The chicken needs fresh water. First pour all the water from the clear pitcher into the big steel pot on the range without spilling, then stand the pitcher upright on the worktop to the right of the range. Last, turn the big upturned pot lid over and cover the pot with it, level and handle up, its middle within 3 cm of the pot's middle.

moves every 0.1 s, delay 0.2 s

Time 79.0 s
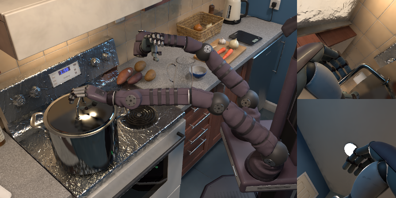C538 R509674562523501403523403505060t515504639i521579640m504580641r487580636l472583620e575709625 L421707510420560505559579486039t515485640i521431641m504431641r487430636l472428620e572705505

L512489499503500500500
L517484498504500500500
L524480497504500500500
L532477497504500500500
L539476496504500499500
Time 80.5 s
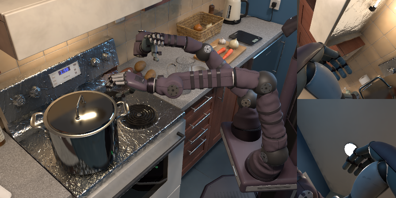C538 R509674562523501403523403505060t515504639i521579640m504580641r487580636l472583620e575709624 L466686506420560509559580493039t515485640i521431641m504431641r487430636l472428620e619676501

L515495498
hold
hold
hold
hold
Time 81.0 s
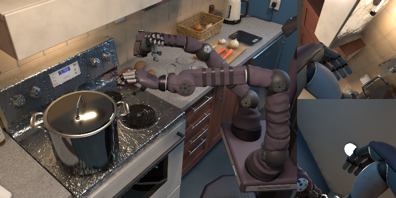C538 R509674562523501403523403505060t515504639i521579640m504580641r487580636l472583620e575709624 L474684505421560509560580492039t515485640i521431641m504431641r487430636l472428620e625674499

hold
hold
hold
L501498499
hold
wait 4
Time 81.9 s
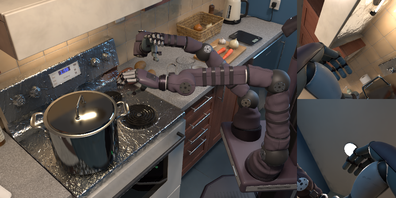C538 R509674562523501403523403505060t515504639i521579640m504580641r487580636l472583620e575709624 L474684505421560509560580492039t515485640i521431641m504431641r487430636l472428620e624674499

hold
hold
hold
hold
hold
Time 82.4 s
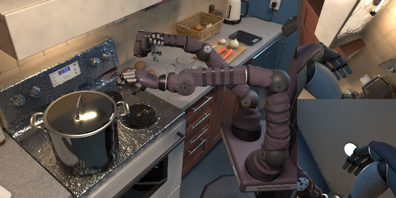C538 R509674562523501403523403505060t515504639i521579640m504580641r487580636l472583620e575709624 L474684505421560509560580492039t515485640i521431641m504431641r487430636l472428620e624674499

hold
hold
hold
hold
hold
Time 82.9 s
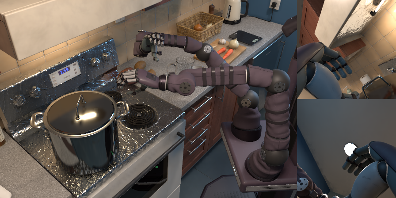C538 R509674562523501403523403505060t515504639i521579640m504580641r487580636l472583620e575709624 L474684505421560509560580492039t515485640i521431641m504431641r487430636l472428620e624674499

done
